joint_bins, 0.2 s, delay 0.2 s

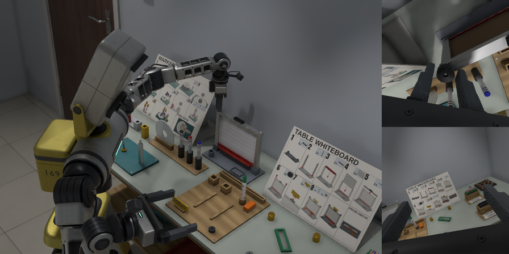R joints 12 39 52 139 -84 82 2, 345 -298 480, 81 58 -7, 57 -82 -10, 110. L joints 49 79 -35 63 -103 99 -12, 373 631 225, 0 0 -100, 16 -99 0, 33. Torso joints 443. Base. Camera 468 -1180 1310, -10 83 -55, 99 13 2

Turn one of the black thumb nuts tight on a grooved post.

128 128 128 128 128 128 128 255 126 128 131 128 128 128 210 77 128 128 128 128
